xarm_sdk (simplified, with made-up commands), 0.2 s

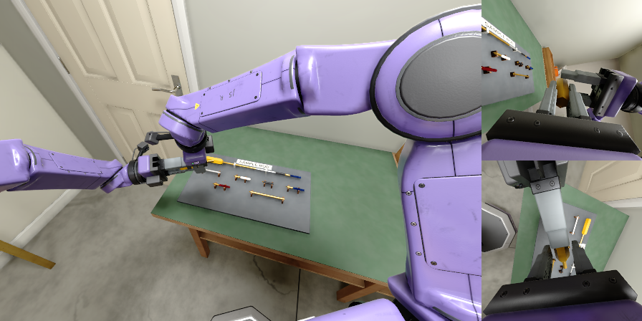R 519 21 231, 34 -1 -94, 94 0 34, 39. L 523 51 226, 1 -100 0, -34 0 94, 23. Base. Head -12 47. Camera 128 -17 638, 67 -14 -73, -21 -98 0
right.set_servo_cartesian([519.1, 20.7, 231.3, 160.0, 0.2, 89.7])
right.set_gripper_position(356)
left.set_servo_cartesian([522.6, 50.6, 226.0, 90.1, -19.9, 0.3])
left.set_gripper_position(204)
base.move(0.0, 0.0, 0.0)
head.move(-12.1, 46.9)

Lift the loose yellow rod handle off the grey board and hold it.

right.set_servo_cartesian([519.3, 20.8, 231.5, 160.0, 0.2, 89.7])
left.set_servo_cartesian([522.4, 50.5, 226.4, 90.1, -20.0, 0.3])
left.set_gripper_position(4)
base.move(-0.1, 0.0, 0.0)
